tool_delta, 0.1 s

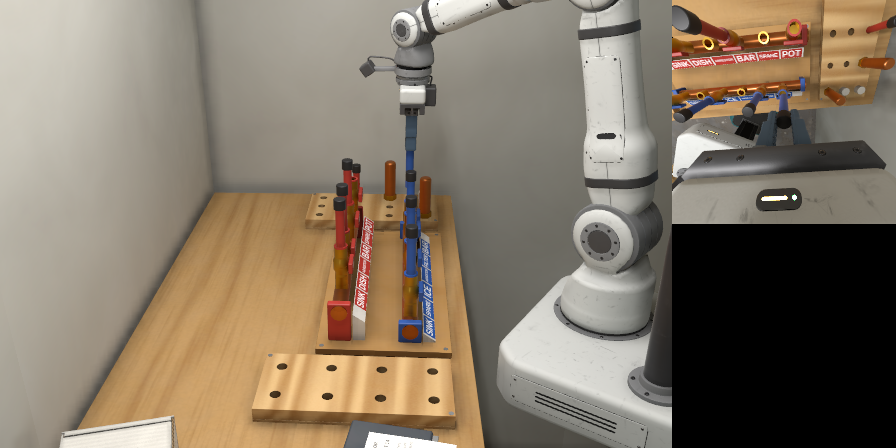R 136 495 1392, -1 100 1, 8 -1 100, 19. Base. Camera 749, -1 43 90, 100 2 0

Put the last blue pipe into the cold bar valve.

R498498510501499500481 B500500500
